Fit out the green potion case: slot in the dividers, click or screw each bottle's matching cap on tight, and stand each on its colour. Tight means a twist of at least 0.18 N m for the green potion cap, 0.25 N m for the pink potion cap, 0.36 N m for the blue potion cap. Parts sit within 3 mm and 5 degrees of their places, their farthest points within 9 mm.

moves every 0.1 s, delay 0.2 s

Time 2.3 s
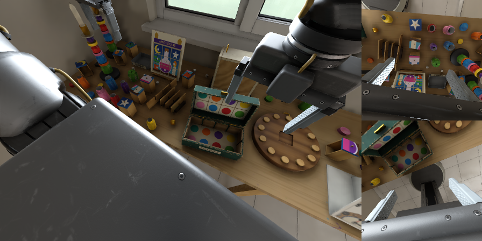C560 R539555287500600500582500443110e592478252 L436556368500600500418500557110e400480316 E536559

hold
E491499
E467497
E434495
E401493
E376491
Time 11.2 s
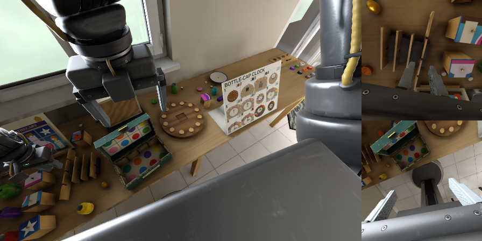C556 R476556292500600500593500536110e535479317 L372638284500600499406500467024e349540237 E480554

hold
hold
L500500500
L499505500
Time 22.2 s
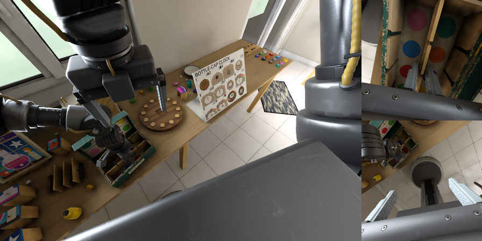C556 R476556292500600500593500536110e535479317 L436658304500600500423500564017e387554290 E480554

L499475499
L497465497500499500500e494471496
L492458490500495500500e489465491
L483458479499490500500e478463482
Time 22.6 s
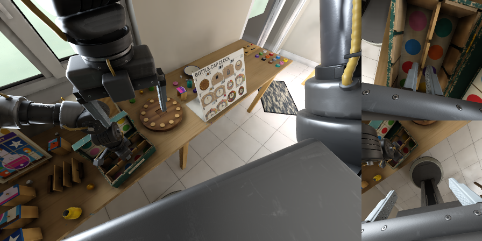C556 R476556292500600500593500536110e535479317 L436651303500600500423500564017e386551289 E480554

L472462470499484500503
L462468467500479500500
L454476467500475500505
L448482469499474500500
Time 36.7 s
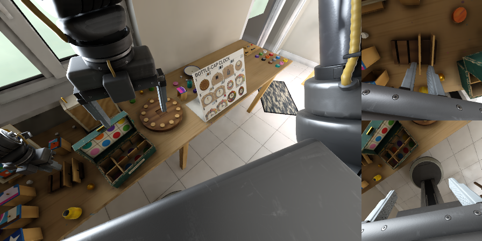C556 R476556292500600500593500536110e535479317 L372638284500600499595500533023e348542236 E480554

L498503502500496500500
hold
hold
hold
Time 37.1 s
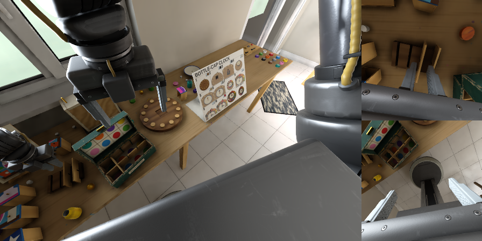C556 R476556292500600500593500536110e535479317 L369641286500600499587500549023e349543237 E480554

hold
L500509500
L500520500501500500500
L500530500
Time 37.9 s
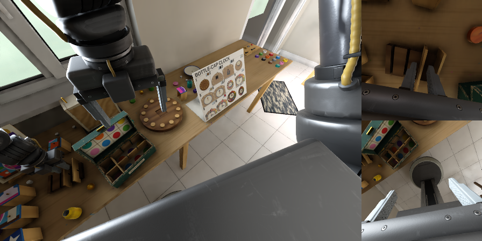C556 R476556292500600500593500536110e535479317 L369653286500600500587500549023e349549239 E480554

hold
hold
L500499500500500500477
hold
hold
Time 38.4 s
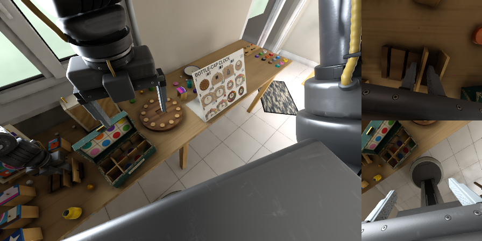C556 R476556292500600500593500536110e535479317 L369656286500600500587500549023e349552240 E480554

hold
hold
hold
hold
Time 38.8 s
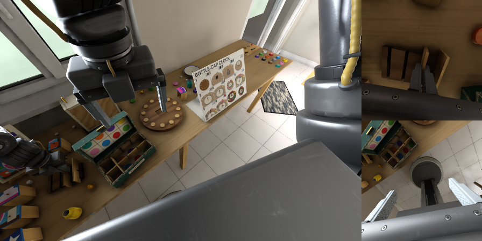C556 R476556292500600500593500536110e535479317 L369656286500600500587500549004e349552240 E480554

hold
L500491500
L500481500
L501469499500501500500
L503463497500504500500e497477490
L508467491500511500500
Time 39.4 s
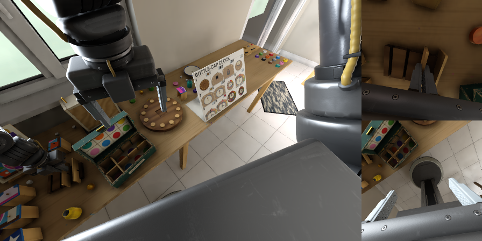C556 R476556292500600500593500536110e535479317 L369653286500600500587500549004e349550239 E480554

L514475484500519500500
L521482476499529500500
L528485473499536500500
L538490476499542500500
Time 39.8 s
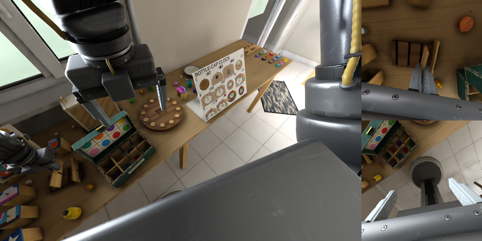C556 R476556292500600500593500536110e535479317 L373638282500600501595500531004e347541233 E480554

L547494481500547500500e505495517
L553498489500549500500e511493535
L554500496499548499500
L555501502499548500500
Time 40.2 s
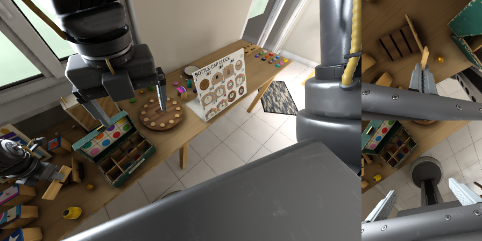C556 R476556292500600500593500536110e535479317 L387635274499600501598501479004e348540236 E480554

L554501507499548500500
L553500512500548500500
L552500517500548499500e543499557
L550500522500548499500e544499551
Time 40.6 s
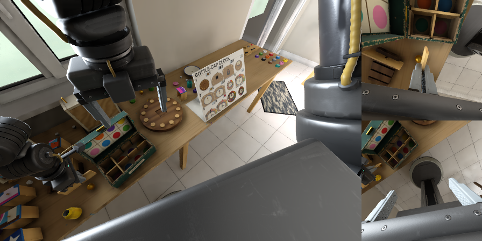C556 R476556292500600500593500536110e535479317 L408635274499600500563501422004e357540257 E480554

L547500528500548500500
L539502533500547500500
L531505537500545500500
L521507535500539500500
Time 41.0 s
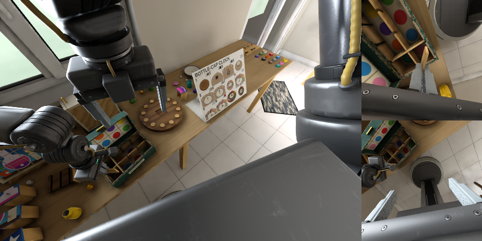C556 R476556292500600500593500536110e535479317 L428636283500600500500500400004e374540279 E480554

L514507530500532500500
L509505523500523499500e510500507
L506503515500515499500
L502501507501507500500
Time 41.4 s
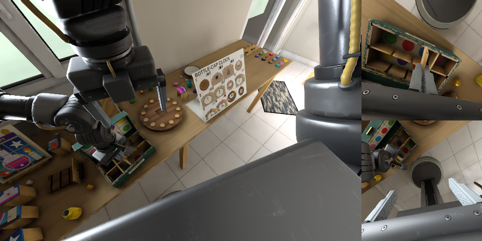C556 R476556292500600500593500536110e535479317 L438638297499600500448500415004e384542288 E480554

L501500502
hold
L500500500500500500500
hold
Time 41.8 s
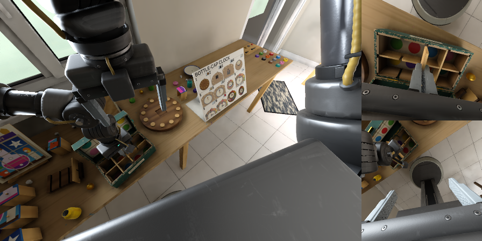C556 R476555292500600500593500536110e535479317 L439638302500600500436500423004e386541289 E480554

hold
L499504499502500503500
L499507499504500505500
L500508499503501504500
L501506500
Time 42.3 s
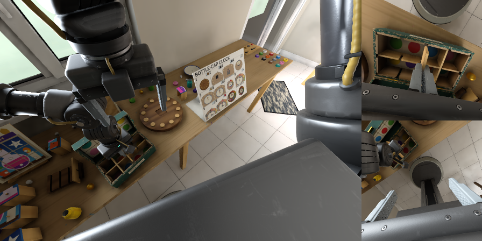C556 R476556292500600500593500536110e535479317 L439640301497600503436500423004e389542291 E480554

L500505500500500501500
L500504499
L501503499
L502502498
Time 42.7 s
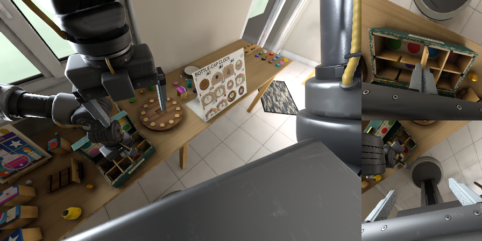C556 R476556292500600500593500536110e535479317 L439642301495600504436499423004e390544292 E480554

L502501498500500499500
L501500499499500499500
L500501500498500498500
L499501500498500497500
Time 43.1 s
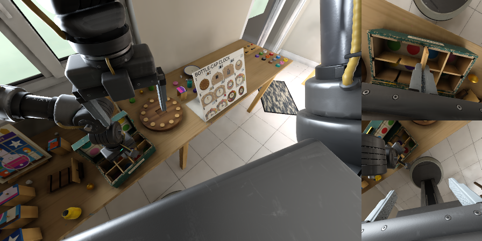C556 R476555292500600500593500536110e535479317 L439643301495600504436500423004e390544292 E480554

L499502500498500497500
L500503501498500497500
L500507501
L500510500
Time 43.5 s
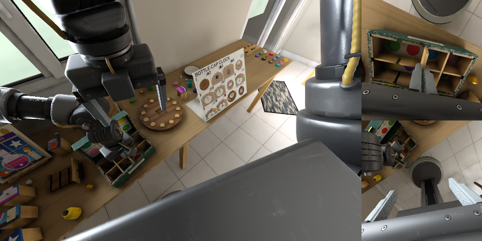C556 R476555292500600500593500536110e535479317 L439643301499600500436500423004e387546290 E480554

L500514500
L500517500
L499519500
L500519500
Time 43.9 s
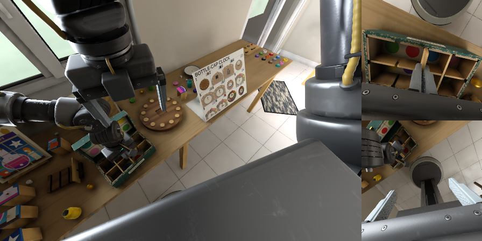C556 R476555292500600500593500536110e535479317 L439648301500600500436500423004e387550290 E480554

L500517500
L500514500
L500511500
L500509500
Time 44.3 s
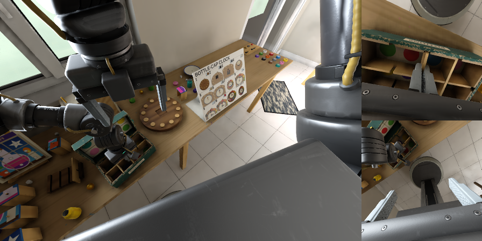C556 R476556292500600500593500536110e535479317 L439654301500600500436500423004e388554290 E480554

L500507500
hold
hold
L500504500500500500513
hold
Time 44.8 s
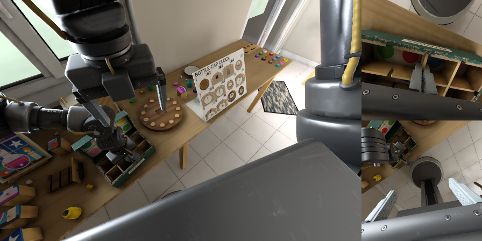C556 R476556292500600500593500536110e535479317 L439656301500600500436500423004e388556291 E480554

hold
hold
L500494501
L500484500
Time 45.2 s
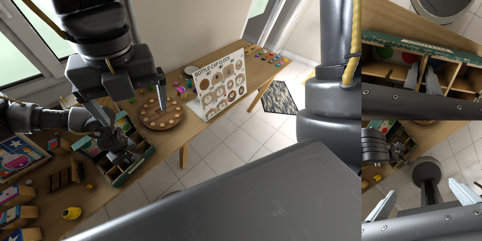C556 R476555292500600500593500536110e535479317 L439657301500600500436500423017e388557290 E480554

L499472499500498500500
L498461498500494500500
L496453495500485500500e494461495
L491450491500473500500
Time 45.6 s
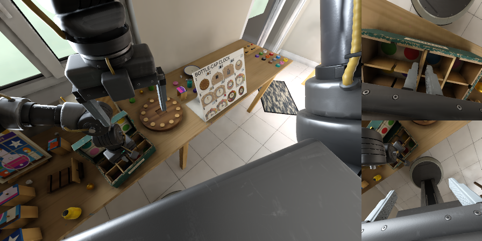C556 R476555292500600500593500536110e535479317 L439647301500600500439500421017e386549290 E480554

L486448487499462500503
L479446484499454500500e480450475
L471447483500450500504e477444466
L463453482500449500500e470452456
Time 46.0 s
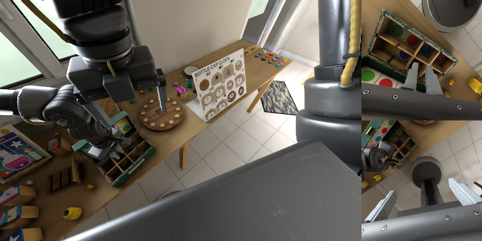C556 R476556292500600500593500536110e535479317 L435629297500600500474500404017e382537286 E480554

L454465483499449500500e463471449
L445477485499449500500e460487445
L439490488499449500503e460500444
L437502491500449500500e464511448
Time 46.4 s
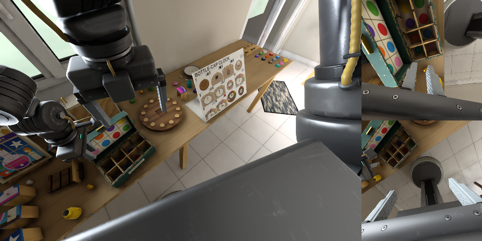C556 R476556292500600500593500536110e535479317 L419612290500600500543500410021e370519269 E480554

L440515495500449500500e471520457
L444527500500450501500e477526468
L452538504499451501500e484530482
L462546508500452501500e490532494
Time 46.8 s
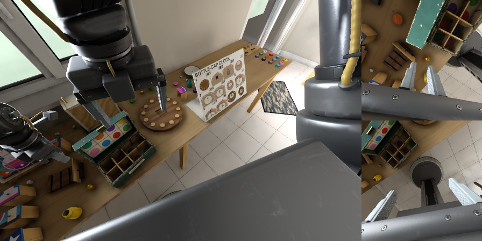C556 R476556292500600500593500536110e535479317 L392616287501600500595499469024e354525244 E480554

L471549510500455501500e495532503
L480545510500461501500e498528507
L488535509501471501500
L494524506501480501500
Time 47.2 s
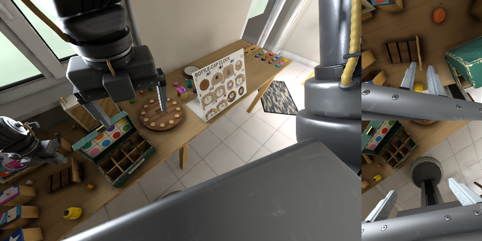C556 R476556292500600500593500536110e535479317 L380632289501600499597500525024e351535242 E480554

L497514504501489501500
L499506502500495500500
hold
hold
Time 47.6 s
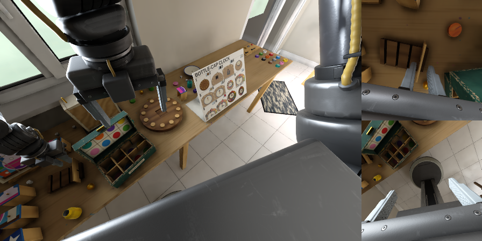C556 R476556292500600500593500536110e535479317 L377641291500600500587500549024e351542245 E480554

hold
L501510500
L501520500501501501500
L500530500
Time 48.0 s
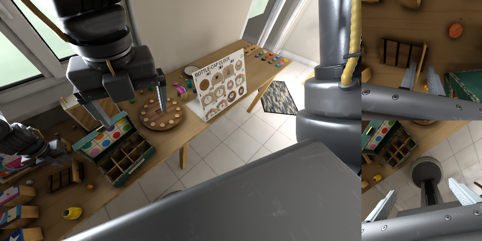C556 R476556292500600500593500536110e535479317 L377642291500600500587500549024e351543245 E480554

L500532500
L500526500
L500517500
L500508500
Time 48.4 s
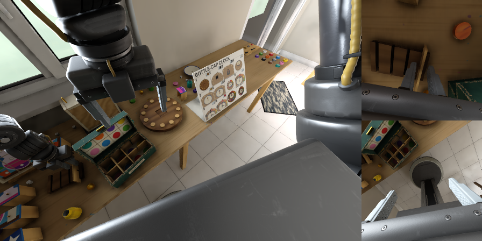C556 R476556292500600500593500536110e535479317 L377654291499600500588501548024e352550247 E480554

hold
hold
L500499500500500500476
hold
